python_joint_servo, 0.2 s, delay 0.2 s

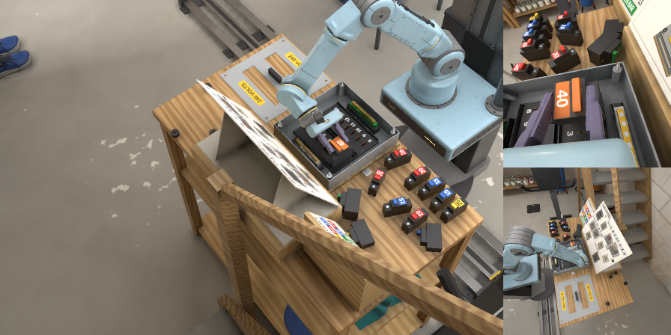R joints 16 36 3 106 36 91 11, 546 60 98, 0 91 -42, 100 1 1, 43. Torso joints 452. Base. Camera 1255 812 1613, -27 -47 -84, -81 59 -6
arm.servo_j([0.272, 0.624, 0.058, 1.849, 0.627, 1.596, 0.190])
arm.gripper.move(0.043)
torso.move(0.452)
base.move(0.000, 0.000, 0.000)

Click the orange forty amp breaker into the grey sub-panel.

arm.servo_j([0.277, 0.644, 0.060, 1.863, 0.637, 1.586, 0.167])
arm.gripper.move(0.034)
